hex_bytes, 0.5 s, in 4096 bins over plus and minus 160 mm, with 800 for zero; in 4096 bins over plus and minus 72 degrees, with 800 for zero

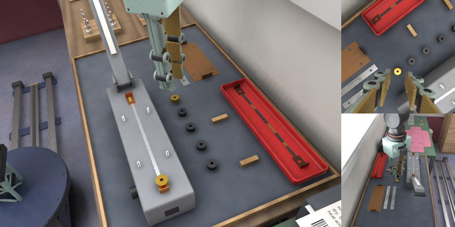R -40 373 473, -1 100 -1, -42 -1 -91, 34. Camera 1245, -8 72 69, 99 11 0

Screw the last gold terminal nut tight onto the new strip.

7FD7F491D7FC7F8738CEE
